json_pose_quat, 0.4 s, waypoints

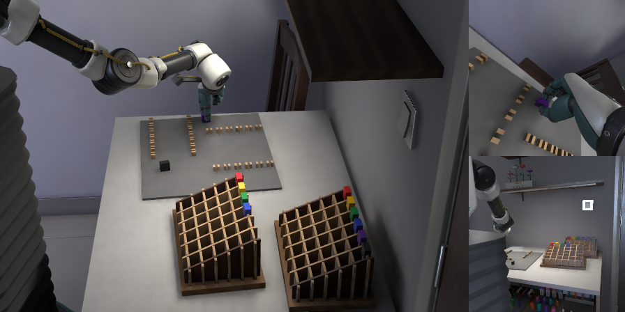R 498 -522 33, 5 2 -100, 93 36 5, 12, tips 15 32 124, 24 58 125, 6 60 125, -10 40 66, -21 39 59. Base. Camera -1340 -1025 1067, 83 19 -53, 22 -98 -1
{"arm": {"position": [0.498, -0.522, 0.033], "rotation": [0.014, 0.567, 0.823, 0.019], "gripper": 0.012, "thumb": [0.015, 0.032, 0.124], "index": [0.024, 0.058, 0.125], "middle": [0.006, 0.060, 0.125], "ring": [-0.010, 0.040, 0.066], "little": [-0.021, 0.039, 0.059]}, "base": [0.000, 0.000, 0.000]}

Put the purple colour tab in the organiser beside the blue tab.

{"arm": {"position": [0.498, -0.522, 0.032], "gripper": 0.000, "thumb": [0.016, 0.043, 0.122], "index": [0.023, 0.053, 0.124], "middle": [0.006, 0.055, 0.124], "ring": [-0.010, 0.040, 0.064], "little": [-0.021, 0.040, 0.057]}}
